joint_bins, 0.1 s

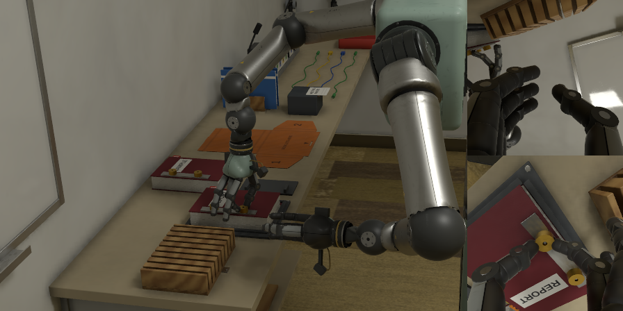R joints 81 16 -104 91 -70 -10 106, 495 -27 74, 3 5 -100, 52 85 6, 14, tips 0 -17 144, 23 77 145, 0 15 146, -23 78 145. L joints -22 52 -65 122 66 8 -92, 357 200 138, 98 -18 -7, 19 91 37, 15, tips 0 18 144, 23 -15 146, 0 -15 146, -23 -15 146. Torso joints 798. Base. Camera -31 1720 956, 27 -89 -38, -96 -27 -6

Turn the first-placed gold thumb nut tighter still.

127 129 130 127 128 128 135 0 128 128 128 128 128 128 128 128 128 128 128 128 128 128 128 128 128 128 128 30 128 128 128 128 128 128 128 128 128 128 128 128 128 128 128 128
